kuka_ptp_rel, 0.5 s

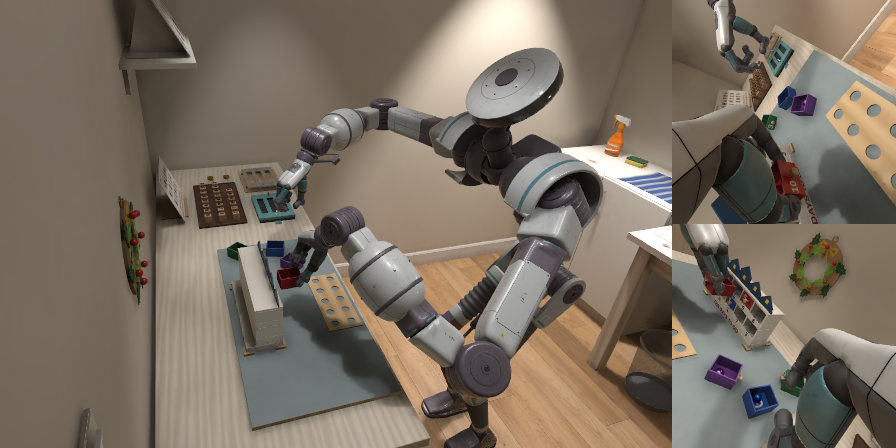R joints 95 81 -67 122 76 -46 13, 659 -330 152, 12 7 -99, 85 50 14, 18, tips 24 32 133, 25 85 135, 9 55 92. L joints 81 32 -44 114 62 -76 -35, 714 5 136, 44 2 -90, -4 100 0, 26, tips 21 -26 153, 22 -90 154, 9 -56 79. Torso joints 386. Base. Camera 972 1013 909, -29 -81 -51, -95 31 5

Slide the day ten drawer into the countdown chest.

R: PTP_REL {A1 -0.02, A2 0.01, A3 -0.01, A4 -0.07, A5 0.07, A6 0.06, A7 -0.09}
R: GRIP(17.7)
L: PTP_REL {A1 0.69, A2 -0.71, A3 -0.27, A4 -1.60, A5 0.79, A6 -0.04, A7 -1.49}
L: GRIP(10.9)
